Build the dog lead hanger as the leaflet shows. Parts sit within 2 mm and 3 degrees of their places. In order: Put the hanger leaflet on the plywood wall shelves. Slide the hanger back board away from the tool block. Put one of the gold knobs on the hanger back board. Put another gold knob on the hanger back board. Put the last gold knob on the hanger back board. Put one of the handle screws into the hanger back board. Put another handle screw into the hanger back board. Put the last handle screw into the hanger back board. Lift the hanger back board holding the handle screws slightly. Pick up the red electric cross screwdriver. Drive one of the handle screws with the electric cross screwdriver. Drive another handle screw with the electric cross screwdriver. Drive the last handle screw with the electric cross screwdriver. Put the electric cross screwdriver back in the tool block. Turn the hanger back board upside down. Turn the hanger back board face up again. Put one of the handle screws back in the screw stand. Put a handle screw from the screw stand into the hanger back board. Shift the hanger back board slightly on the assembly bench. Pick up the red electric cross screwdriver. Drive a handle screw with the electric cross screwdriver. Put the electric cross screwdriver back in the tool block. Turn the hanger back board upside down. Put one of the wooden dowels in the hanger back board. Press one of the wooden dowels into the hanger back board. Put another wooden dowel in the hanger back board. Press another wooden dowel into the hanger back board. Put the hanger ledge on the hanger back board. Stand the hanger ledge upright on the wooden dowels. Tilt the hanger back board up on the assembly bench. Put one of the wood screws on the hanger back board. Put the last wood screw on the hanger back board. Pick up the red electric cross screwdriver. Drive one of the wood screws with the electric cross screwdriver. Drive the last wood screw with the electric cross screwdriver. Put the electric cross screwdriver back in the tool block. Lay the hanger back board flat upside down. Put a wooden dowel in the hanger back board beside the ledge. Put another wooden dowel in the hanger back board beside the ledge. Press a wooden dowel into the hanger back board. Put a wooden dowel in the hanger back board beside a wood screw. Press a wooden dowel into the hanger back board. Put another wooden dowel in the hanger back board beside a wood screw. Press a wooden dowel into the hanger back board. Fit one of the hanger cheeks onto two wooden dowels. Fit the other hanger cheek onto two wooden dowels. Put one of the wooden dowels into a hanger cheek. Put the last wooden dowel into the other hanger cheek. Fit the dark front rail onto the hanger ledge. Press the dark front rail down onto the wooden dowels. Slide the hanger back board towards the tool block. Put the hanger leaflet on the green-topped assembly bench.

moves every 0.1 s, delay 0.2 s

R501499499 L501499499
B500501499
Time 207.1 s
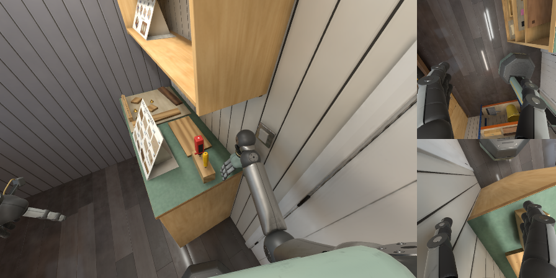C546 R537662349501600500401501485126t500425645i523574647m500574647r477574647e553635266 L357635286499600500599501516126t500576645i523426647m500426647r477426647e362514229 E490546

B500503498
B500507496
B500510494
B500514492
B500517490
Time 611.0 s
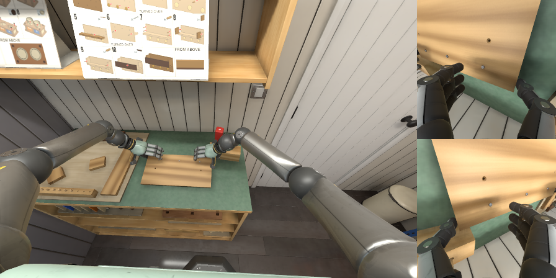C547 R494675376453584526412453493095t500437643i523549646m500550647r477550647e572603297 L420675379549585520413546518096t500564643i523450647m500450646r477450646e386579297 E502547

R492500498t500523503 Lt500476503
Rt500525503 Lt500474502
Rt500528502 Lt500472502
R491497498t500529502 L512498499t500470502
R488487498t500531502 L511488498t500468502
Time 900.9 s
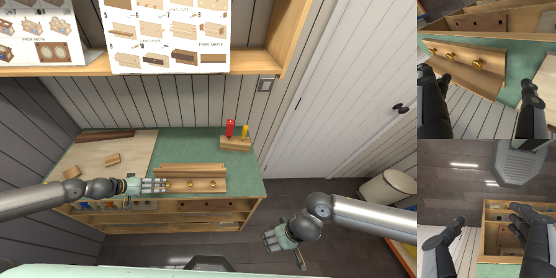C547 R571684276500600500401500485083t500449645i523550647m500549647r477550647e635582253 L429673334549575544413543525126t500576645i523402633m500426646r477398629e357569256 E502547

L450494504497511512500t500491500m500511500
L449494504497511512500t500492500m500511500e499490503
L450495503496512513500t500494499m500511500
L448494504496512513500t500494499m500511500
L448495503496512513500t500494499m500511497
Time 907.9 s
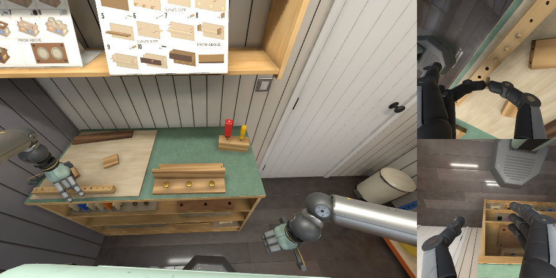C547 R571684276500600500401500485083t500449645i523550647m500549647r477550647e635582255 L336670334503600497440504580003t500512629i523416642m500491630r477414641e365565276 E502547

B507506446
B505504457
B503502476
hold
hold
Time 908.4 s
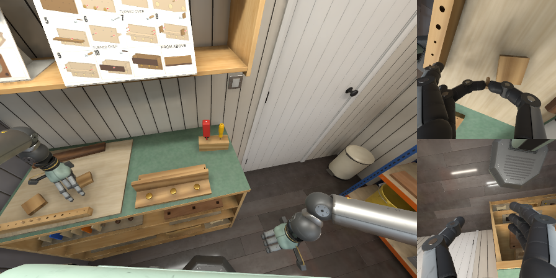C547 R571684276500600500401500485083t500449645i523550647m500549647r477550647e635582253 L336671333503600496441505580003t500512629i523418643m500491630r477417642e365565276 E502547

hold
hold
hold
hold
hold
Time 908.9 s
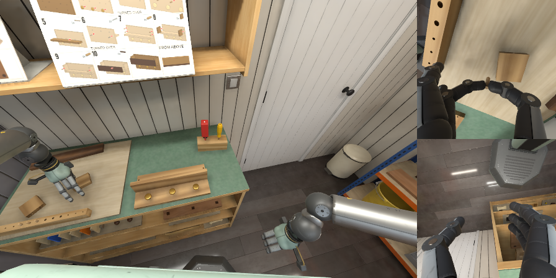C547 R571684276500600500401500485083t500449645i523550647m500549647r477550647e635582253 L336670334503600497441504580003t500512629i523418643m500491630r477417642e366565278 E502547

hold
hold
hold
L511494501500499500500
L523489504500498500500
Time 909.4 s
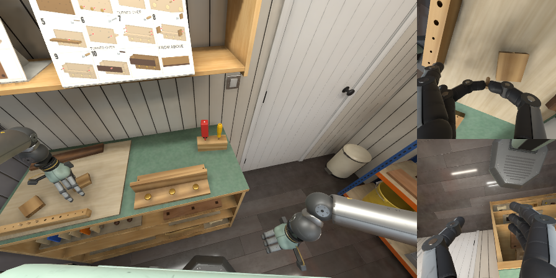C547 R571684276500600500401500485083t500449645i523550647m500549647r477550647e635582253 L336670334503600497441504580003t500512629i523418643m500491630r477417642e366565278 E502547

L535485507500496500500
L544484508500495500500
L550486508500494500500
L554488509500493500500
L555492510500492500500
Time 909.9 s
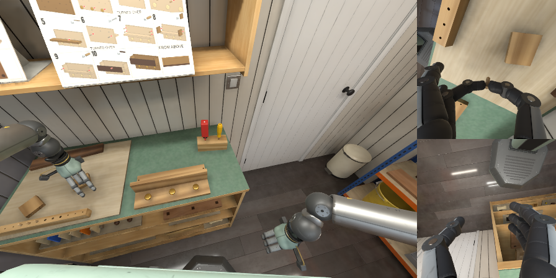C547 R571684276500600500401500485083t500449645i523550647m500549647r477550647e635582253 L349665337503600497436504577003t500512629i523418643m500491630r477417642e363562274 E502547

L555496510500492500500
L556498509499492500500
L556498509499492500500e512502519
L556498509500492500500
L555498509500492500500
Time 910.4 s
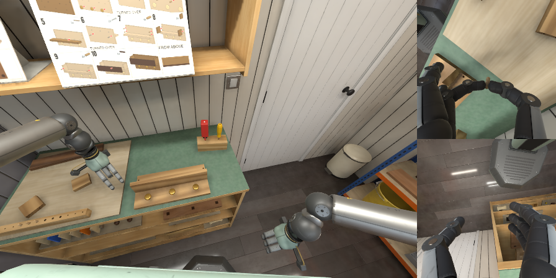C547 R571684276500600500401500485083t500449645i523550647m500549647r477550647e635582253 L382662343503600497425504566003t500512629i523418643m500491630r477417642e365563278 E502547

L555498509500492499500
L555498509500492499500e521501527
L555498510500491500500e524500528
L555497510500492500500e528497531
L555498509500492500500e530496530
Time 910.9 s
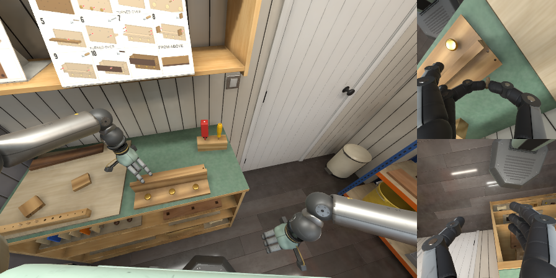C547 R571684276500600500401500485083t500449645i523550647m500549647r477550647e635582253 L412661348503600498416504554003t500512629i523418643m500491630r477417642e374565289 E502547

L555498509500492500500e532499528
L554498508500492500500e535497528
L554498509500492500500e537496526
L555497510500491500500
L554498509500492500500e542501522
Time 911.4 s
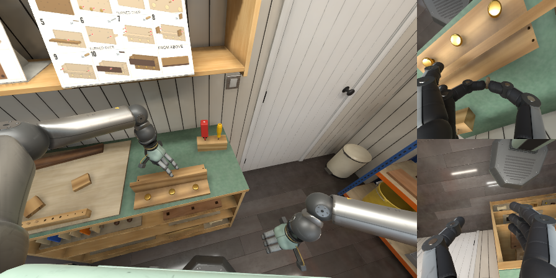C547 R571684276500600500401500485083t500449645i523550647m500549647r477550647e635582253 L441661354503600498409504540003t500512629i523418643m500491630r477417642e390563304 E502547

L555498509500492499500e546497522
L554499509500492500500e548499518
L554501509501492500500e549503515
L552507509501492500500e552504512
L543521511500493500500e554508508
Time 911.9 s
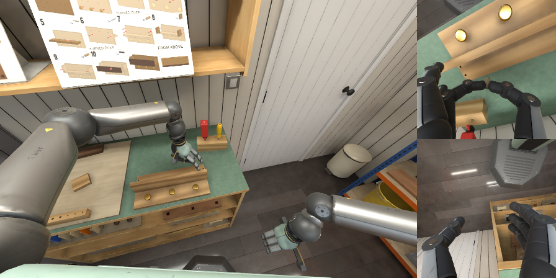C547 R571685276500600500401500485083t500449645i523550647m500549647r477550647e635582253 L471661359503600498403504525003t500512629i523418643m500491630r477417642e413563316 E502547

L534534512500494499500
L521538510500496499500
L512535507501498500500
L504527503501499500500
L501519500
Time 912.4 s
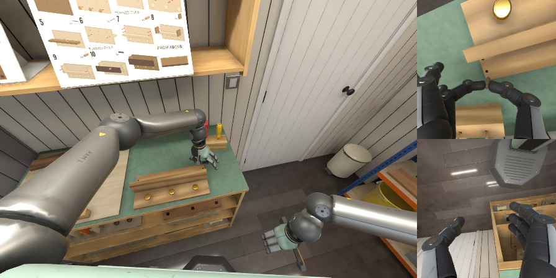C547 R571685276500600500401500485083t500449645i523550647m500549647r477550647e634582253 L490675365504600498401504515003t500512629i523418643m500491630r477417642e439570319 E502547

L499510499
hold
hold
hold
hold
hold
